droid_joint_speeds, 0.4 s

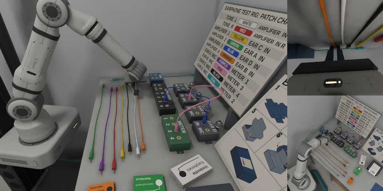R joints -22 24 114 64 58 51, 449 343 816, -22 73 -64, -96 -29 -1, 10. Torso joints 293. Camera 640 -533 1281, -14 84 -53, 99 15 -1

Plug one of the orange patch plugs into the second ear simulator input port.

[-0.06, -0.12, -0.38, -0.76, 0.24, 0.51, 1.00, 0.000]
